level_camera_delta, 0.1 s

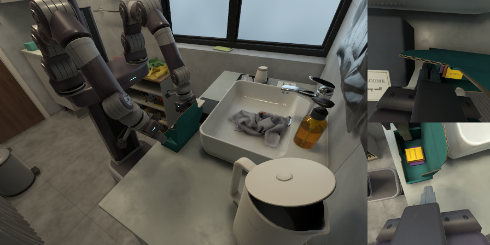R -114 457 454, 40 88 24, 76 -17 -62, 0. L -11 526 635, 11 99 -9, -63 0 -77, 9. Base. Camera 559, -5 64 76, 100 7 0

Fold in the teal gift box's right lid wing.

R512499490500500500540 L500500500500500500499
